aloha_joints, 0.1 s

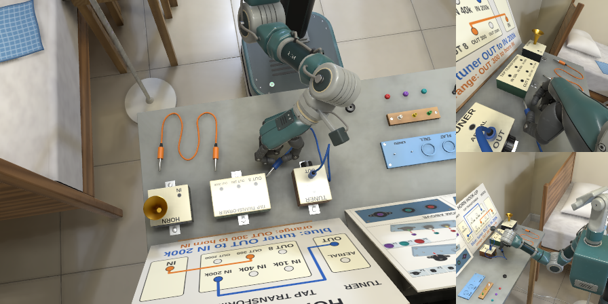R joints 28 8 -14 97 -29 -109 96, 589 -235 32, 36 -1 -93, -2 -100 0, 5, tips 18 33 107, 18 61 108, 6 44 74, -10 40 66, -22 39 59. Torso joints 624. Camera 784 -353 835, -28 1 -96, 16 99 -3
[0.486, 0.139, -0.247, 1.702, -0.505, -1.904, 1.672, 0.05, 0.018, 0.033, 0.107, 0.018, 0.061, 0.108, 0.006, 0.044, 0.074, -0.010, 0.040, 0.066, -0.022, 0.039, 0.059, 0.624]

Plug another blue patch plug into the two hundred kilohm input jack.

[0.478, 0.138, -0.246, 1.695, -0.506, -1.891, 1.679, 0.05, 0.018, 0.033, 0.107, 0.018, 0.061, 0.108, 0.006, 0.044, 0.074, -0.010, 0.040, 0.065, -0.021, 0.039, 0.059, 0.624]
